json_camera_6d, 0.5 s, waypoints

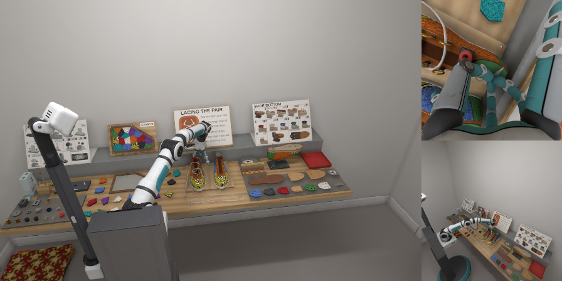R -103 107 1898, -25 76 59, 38 -49 79, 4, tips 0 -9 132, 113 -37 129, 7 8 134, -7 8 134, -113 -37 129. Base. Camera 1203, -5 -85 -53
{"arm": {"position": [-0.103, 0.107, 1.898], "rotation": [-0.889, -0.427, 0.168, 0.382, -0.485, 0.787], "gripper": 0.004, "thumb": [0.000, -0.009, 0.132], "index": [0.113, -0.037, 0.129], "middle": [0.007, 0.008, 0.134], "ring": [-0.007, 0.008, 0.134], "little": [-0.113, -0.037, 0.129]}, "base": [0.000, 0.000, 0.000]}

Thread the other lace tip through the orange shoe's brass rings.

{"arm": {"position": [-0.102, 0.109, 1.900], "rotation": [-0.889, -0.426, 0.168, 0.381, -0.486, 0.787], "gripper": 0.000, "thumb": [0.000, -0.010, 0.132], "index": [0.113, -0.037, 0.130], "middle": [0.006, 0.007, 0.132], "ring": [-0.003, 0.004, 0.133], "little": [-0.113, -0.037, 0.130]}, "base": [0.000, 0.000, 0.000]}
